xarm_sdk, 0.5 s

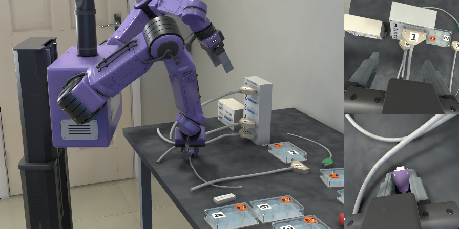R 364 39 19, -2 64 -77, 100 3 0, 31. L 477 175 282, 46 18 -87, 35 -94 0, 84. Base. Camera 367 -1638 690, -3 95 -31, 100 3 -1
right.set_servo_cartesian([363.7, 38.6, 19.4, 179.9, -39.8, 91.7])
right.set_gripper_position(277)
left.set_servo_cartesian([477.1, 175.2, 282.2, -179.9, -29.8, 20.6])
left.set_gripper_position(758)
base.move(0.0, 0.0, 0.0)

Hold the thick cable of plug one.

right.set_servo_cartesian([363.2, 38.4, 19.4, 179.9, -39.8, 91.7])
right.set_gripper_position(404)
left.set_servo_cartesian([477.0, 175.2, 282.2, -179.9, -29.8, 20.6])
